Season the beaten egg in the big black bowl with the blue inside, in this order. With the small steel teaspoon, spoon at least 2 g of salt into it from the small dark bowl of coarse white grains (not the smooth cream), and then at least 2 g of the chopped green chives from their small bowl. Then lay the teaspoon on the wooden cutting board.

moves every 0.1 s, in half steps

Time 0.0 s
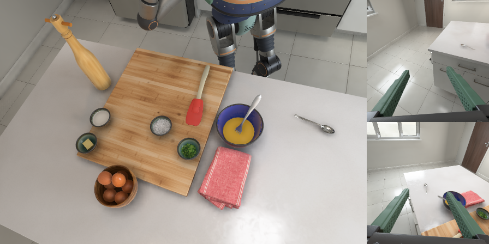C563 R511624417568535436430505429080e442669451 L658634485515547413401501484080e662666574

hold
R505502495498496499500
R514506487498488499500
R526514474496476499500
R540520461492462500500
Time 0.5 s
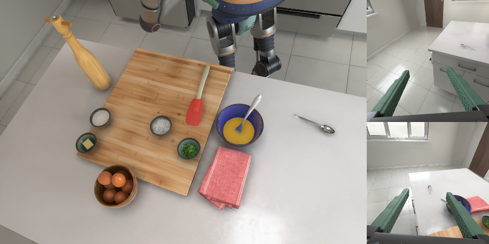C563 R516627412576533444440503420080e443672452 L658634485515547413401501484080e662666574

R549526451490452499500
R554530447490450499500
R561538440491452502500
R570548435491456504500
R571558433494466507500e495450465
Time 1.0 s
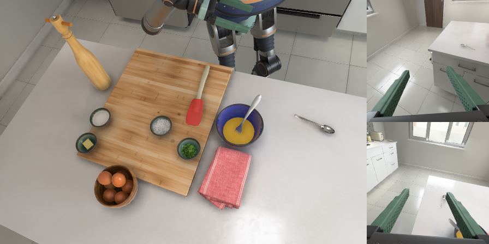C563 R532638396592532479479495402080e446672448 L658634485515547413401501484080e662666574

R567564434497480512500e506458458
R567570434498494514500e534488447
R570576435501504517500e549508445
R573582433505512520500e554510447
R570588435508522523500e557510452
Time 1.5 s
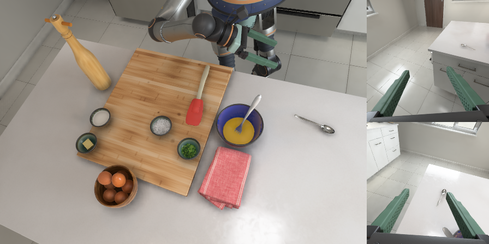C563 R551660378586547481481495402080e455668434 L658634485515547413401501483080e662666574

R570590437510528524500e565514454
R567590438511532526500e575516455
R567590440514534525500
R567590440516536525500
R564586443516534525500
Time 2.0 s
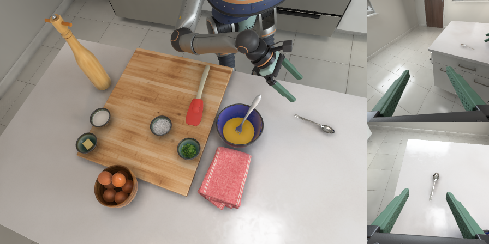C563 R569685362565569467455499410080e476672422 L658634485515547413401501483080e662666574

R558576450514530523500
R544562461512526518500
R528540475507518510500
R515520485505512505500
R506508493
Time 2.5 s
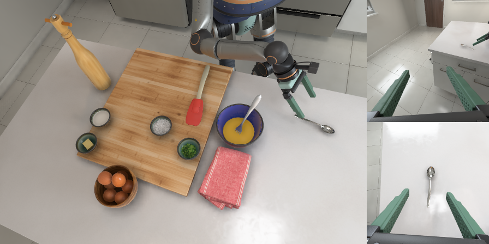C563 R578698355550579464441500419080e493672417 L658634485515547413401501484080e662666574

hold
hold
R501508498500500500460
R503518497500500500460
R506534493500500500460
R509546490
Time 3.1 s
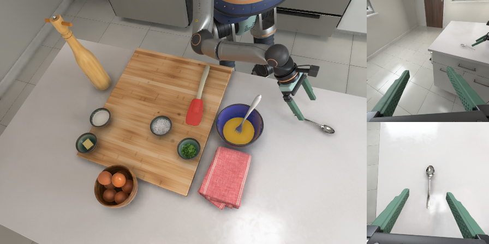C563 R578702354550579464441500419080e494673418 L658634485515547413401501484080e662666574

R510552488
R509550490
R507538491498500499460
R504526495500500500465
hold
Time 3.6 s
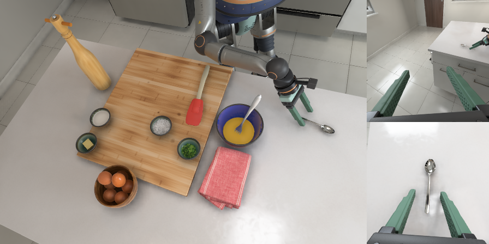C563 R580713351550579464441500419049e497677419 L658634485515547413401501484080e662666574

R502502499
hold
R500500500
hold
R500502500
R500504500
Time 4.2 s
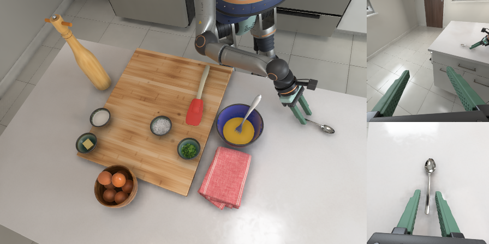C563 R580714351550579464441500419032e497677419 L658634485515547413401501484080e662666574

R500508500
R500508500501500498500
R500508500
R500506500
R500508500
R500500500
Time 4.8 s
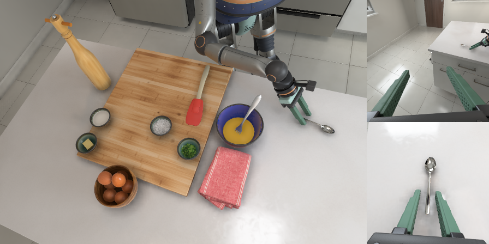C563 R580715351550578464441500419032e497678420 L658633485515547413401501484080e662666574

hold
hold
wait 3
R500500500500500500468
hold
hold
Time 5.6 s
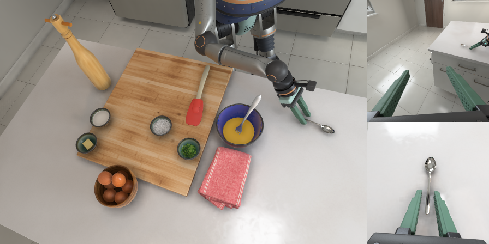C563 R580715351550579464441500419021e497677419 L658634485515547413401501484080e662666574

hold
hold
hold
hold
R500492500
R500480500
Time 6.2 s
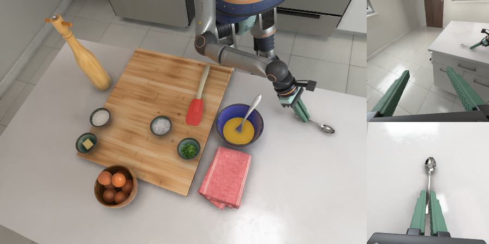C563 R580715351550579464441500419007e497677419 L658634485515547413401501484080e662666574

R498458501500502500500
R493436502
R473426507501508498500
R449424513504516495500
R431428516507524491500
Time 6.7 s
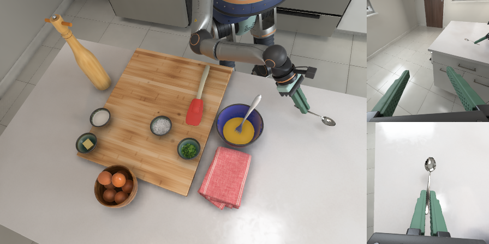C563 R574698353549578461436502423007e491673418 L659634485515547413401501484080e662666574

R424428518509526490500
R417432520509528490500
R414436519509530490500
R412448519509532490500
R407458520510534488500
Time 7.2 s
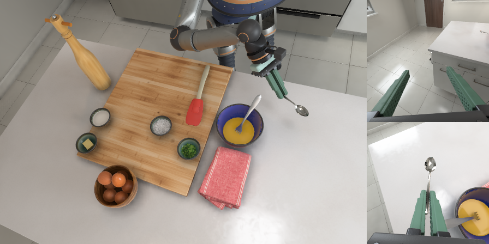C563 R552680358545576453418514444007e474668421 L658634485515547413401501484080e662666574

R403472518510534488500
R402484516510534488500
R404492515511536489500
R405496513511536489500
R403498512510536488500e430474555
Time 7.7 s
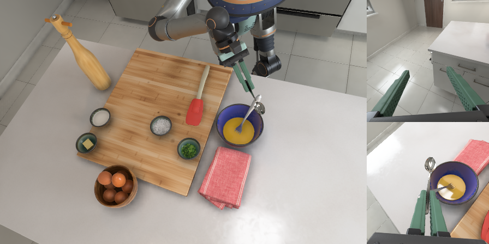C563 R526675362537576446407528476007e454663432 L659634485515547413401501484080e662666574

R402498510510536488500
R417498508509530490500
R434500506508524492500e452444547
R447500504506522493500e464462540
R443500503504522493500e486512529
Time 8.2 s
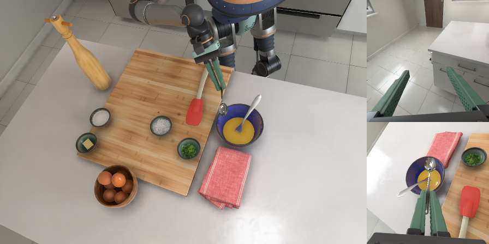C563 R505674364529577442407538504007e439652446 L659634485515547413401501484080e662666574

R425508502507528491500e501564527
R406518501509534490500e506576531
R402528500510536488500e507566533
R405536498509536490500
R407544497509534490500
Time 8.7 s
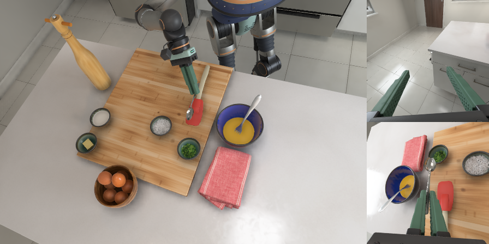C563 R482680365520578441417546533007e441669454 L658633485515547413401501484080e662666574

R412546496509532490500
R423542495507528491500
R439534495505522495500
R459524499503516497500
R475514499502510499500
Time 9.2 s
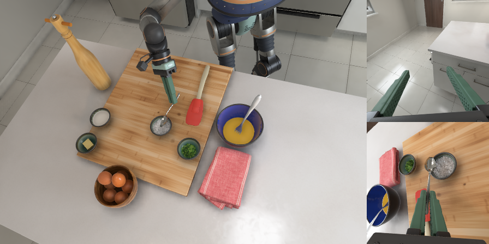C563 R464690365512581442431549553007e442677460 L658634485515547413401501484080e662666574

R490506499
hold
hold
R502498499500502492500
R502498499503506482500
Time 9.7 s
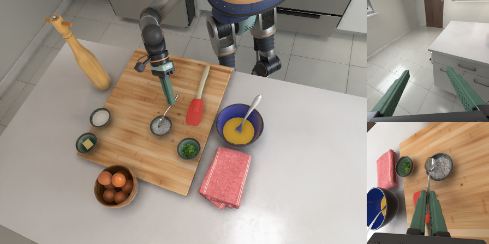C563 R462690364512581442433550555007e443677460 L658634485515547413401501484080e662666574

R501500498507510469500
R499500498510512457500
R499502498511512453500
R499504498509512461500
R499510498505508474500
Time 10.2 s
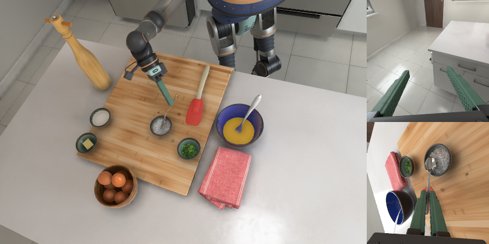C563 R462691364535577446460564566007e445680458 L658634485515547413401501484080e662666574

R501518498503504488500
R496522501498500499500
R490522506495496509500
R485520508496492520500
R482516512499490527500
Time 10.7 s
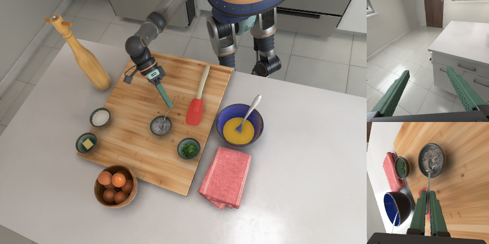C563 R461696365534577446458564564007e446683461 L658634485515547413401501484080e662666574

R485512510501488532500
R488508507507486533500
R491504504511484534500
R493504502512486532500
R496506501509486534500
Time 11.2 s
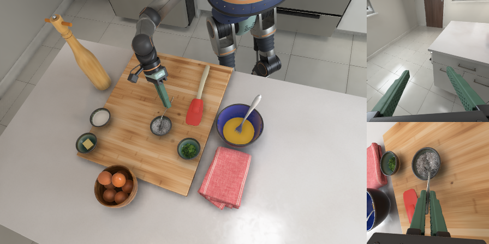C563 R457698366516588455433543560007e442674459 L658634485515547413401501484080e662666574

R499506502509486534500
R499504504511488534500
R499504502509488534500
R499504502509488534500
R502506501507490533500
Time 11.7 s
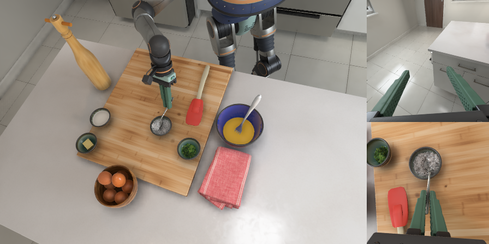C563 R457700367491593464417513554007e438662453 L658634485515547413401501484080e662666574

R504506501505492535500
R506506502498492535500
R506508502489494532500
R508508500480498528500
R507500498478500521500
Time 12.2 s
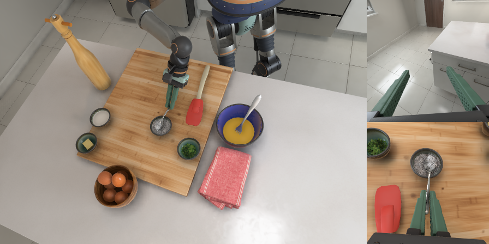C563 R458701367465584458414489550007e437653450 L658634485515547413401501484080e662666574

R509490496477500514500
R518478497481496507500
R526472497487494501500
R540466497495490496500
R553466496499486496500
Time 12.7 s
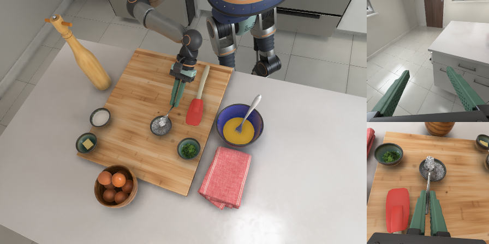C563 R464695366463575445412491547007e437653451 L658634485515547413401501484080e662666574

R557468497501484496500e507488481
R559472498503482497500e516526480
R566480496504482495500
R573486492504482495500
R579490491501482496500
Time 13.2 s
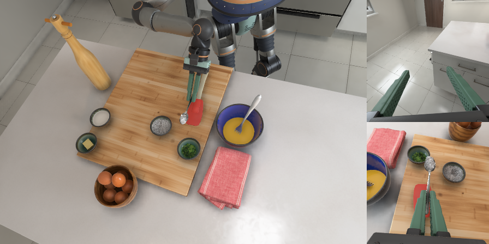C563 R481689365475578442406494532007e443659444 L658634485515547413401501484080e662666574

R579494493501482496500
R579498493502482494500
R577498491504484495500
R579498491504484495500
R579498491502482494500
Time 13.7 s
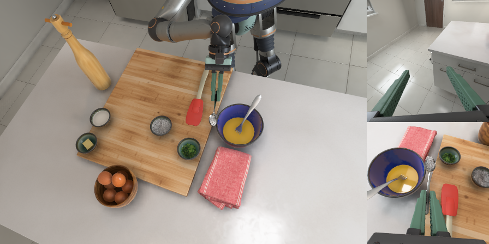C563 R503688363488580442401497517007e456669433 L658634485515547413401501484080e662666574

R577498491501482496500e540506470
R573498492501484496500e533492470
R558498493501486496500e525492478
R539500494501490496500
R519500497
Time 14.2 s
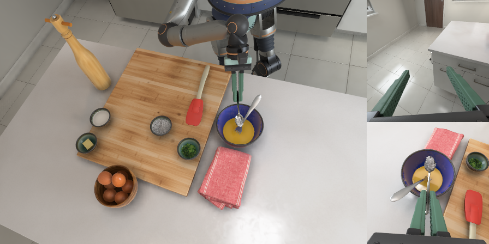C563 R520688360498581442400500503007e464669427 L659634485515547413401501484080e662666574

hold
hold
hold
hold
hold
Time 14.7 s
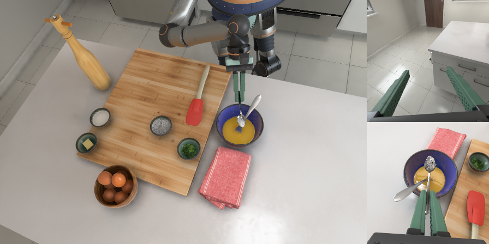C563 R521688360499581442400501503007e465669426 L658634485515547413401501484080e662666574

hold
hold
hold
hold
hold
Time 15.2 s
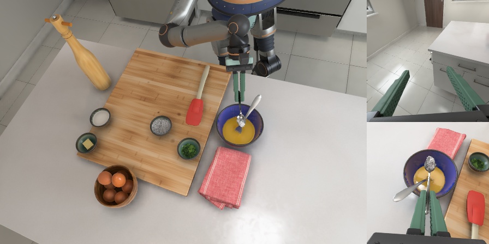C563 R521688360499581442400500503007e465669426 L658634485515547413401501484080e662666574

hold
hold
hold
hold
hold
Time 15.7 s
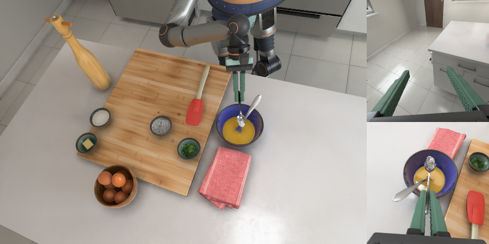C563 R521688360499581442400500503007e465669426 L658634485515547413401501484080e662666574

hold
hold
hold
hold
R499500502504502495500
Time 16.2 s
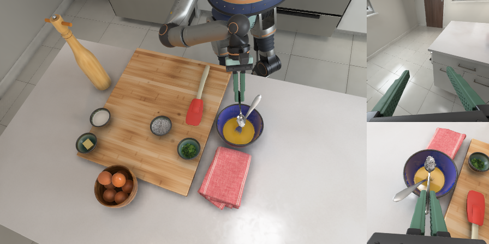C563 R521688360499581442400500503007e465669426 L658634485515547413401501484080e662666574

R499500502506502487500
R498500501511504474500
R497502503517506463500
R495502503520506458500
R495502503521506456500
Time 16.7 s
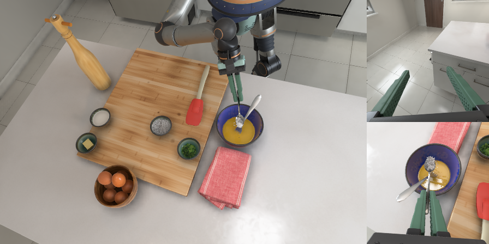C563 R520688361518586452404526509007e460670430 L658634485515547413401501484080e662666574

R496502501521510454500
R496500501519512454500
R498496499517514453500
R501494496515518452500
R504494495515520454500
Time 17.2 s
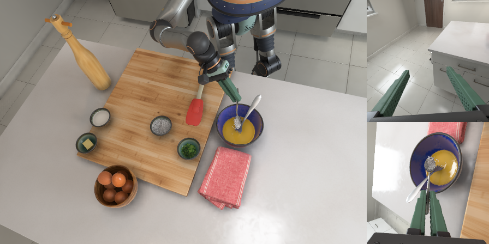C563 R520688361550577461426562527007e455673438 L658634485515547413401501484080e662666574

R503494497515522454500
R501494496515522454500
R501494496514520456500
R500494494514520458500e515544527
R498494493511518460500
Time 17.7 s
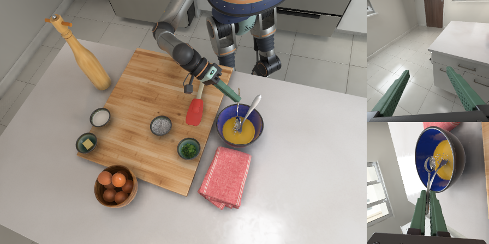C563 R520686360571557458465580548007e456683445 L658634485515547413401501484080e662666574

R497496495508512471500
R499498498505508483500
R500500500502504492500
R500498500
R498490501499500502500
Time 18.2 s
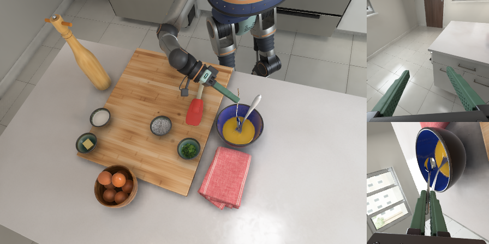C563 R520686359576547455481582554007e458688449 L658634485515547413401501484080e662666574

R491480502500500506500
R480462505499502512500
R465454505499504518500
R442468508497504526500
R420486511497504534500
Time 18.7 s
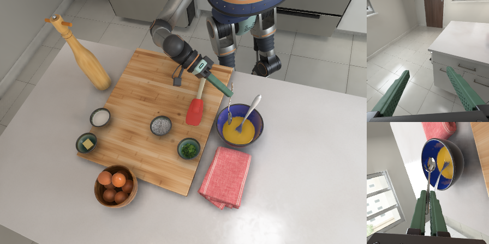C563 R512677360567556452471580553007e451679447 L659634485515547413401501484080e662666574

R407500511495506538500
R401508512495508538500
R397518511497508541500
R397524511497506541500
R400534509497508541500
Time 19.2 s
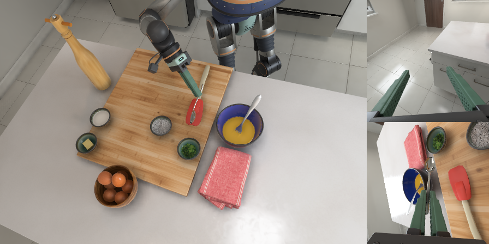C563 R485680363541574447447567553007e443672454 L658634485515547413401501484080e662666574

R402540508497508541500
R413538507497506534500
R427534508496506530500
R448526506498504522500
R470514502499502512500
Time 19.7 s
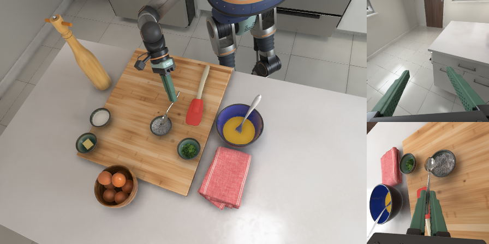C563 R464689366514581443433550554007e441675461 L658634485515547413401501484080e662666574

R485506500500502506500
hold
R500500500
hold
R500500500501500498500
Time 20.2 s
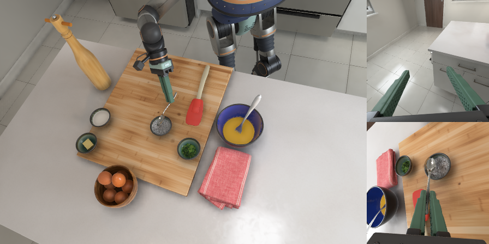C563 R462690366512582443432548555007e441675461 L658634485515547413401501484080e662666574

R502500499500502492500
R503500497502506484500
R502502494507510469500
R502506492510512457500
R500506492511514455500
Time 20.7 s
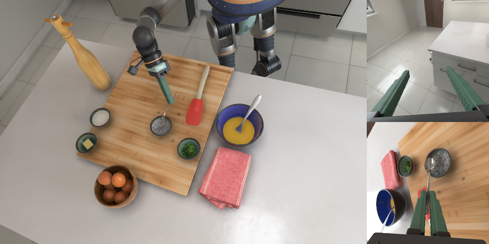C563 R462690365526580446448559561007e442677460 L658634485515547413401501484080e662666574

R500506494509512461500
R499512496506508473500
R501520496502504486500
R498522501498502499500
R490522506495498509500
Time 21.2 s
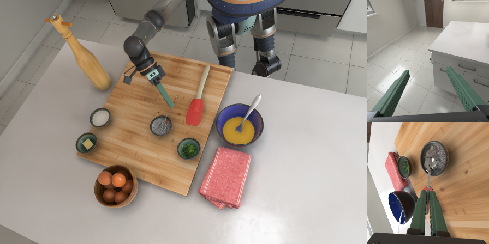C563 R462694364538575446465566567007e445680460 L658634485515547413401501484080e662666574

R485520508496492520500
R483516510499488527500
R483512510501486532500
R486508506507486533500
R491504504509486534500
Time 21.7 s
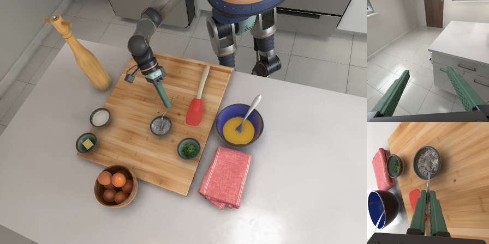C563 R458698366525583450443554562007e442677461 L658634485515547413401501484080e662666574

R495504503511486534500
R497504503512486532500
R497504503510488532500
R498506501509488534500
R499506502509488534500
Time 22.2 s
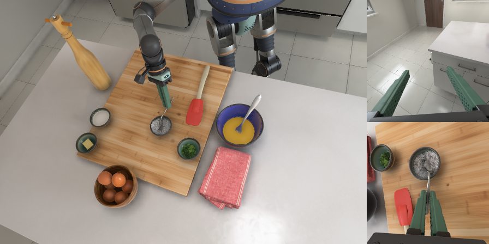C563 R457699367502592461423526557007e438665456 L658634485515547413401501484080e662666574

R501504502509488536500
R503504503509490536500
R504506501507490535500
R504506501501492534500e500442479
R504508501491494531500
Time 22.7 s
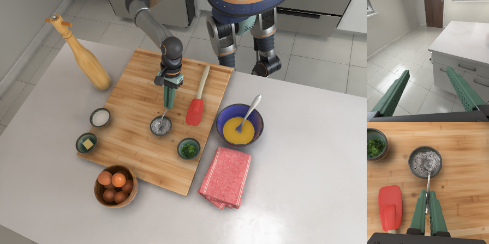C563 R457700367474590466414495551007e437649450 L659634485515547413401501484080e662666574

R506508500482498528500
R509504498477500523500
R509492496475498516500
R516480496479498507500
R524470496485498500500
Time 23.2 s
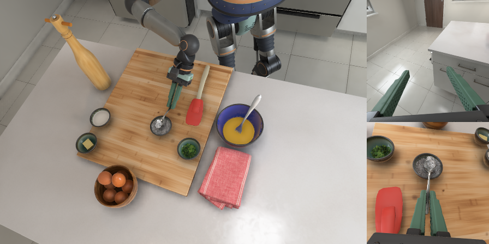C563 R459700367460576449415489551007e436650451 L658634485515547413401501484080e662666574

R539464494492494498500e502452484
R549466497499490498500e513384468
R554470501503490497500e524368467
R560474500505490495500e529402471
R568480496504490493500
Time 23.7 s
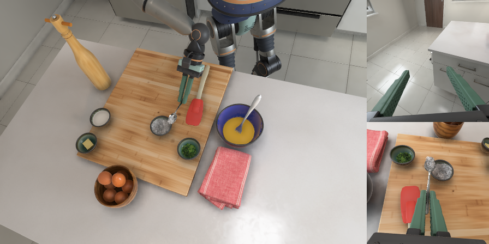C563 R472691366465576445411492545007e441627444 L659634485515547413401501483080e662666574

R576482495504490493500
R580490496504488495500
R583496494504488495500
R583498494504488495500
R583498494502488494500
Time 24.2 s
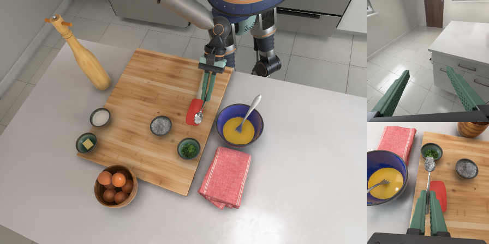C563 R494688364475579444406495535007e454613434 L658634485515547413401501483080e662666574

R583498494502488494500
R583500494504490495500
R583500494504490495500
R579498493502488494500
R562498495502490494500
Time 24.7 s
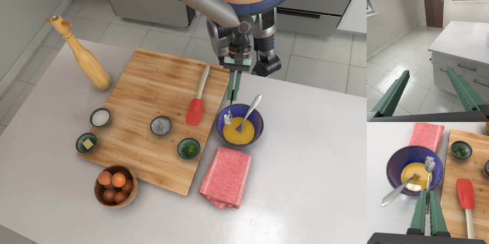C563 R517688362484581444403499525007e470607426 L659634485515547413401501483080e662666574

R543498495501494496500e521508485
R524498496e505512491
hold
hold
hold
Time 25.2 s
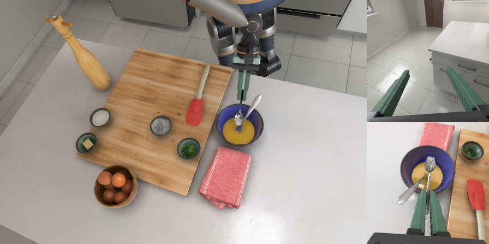C563 R523687361487582444403501523007e472608423 L658634485515547413401501484080e662666574

hold
hold
R500500500502500494500
R502500499504502487500
R503500497506504473500
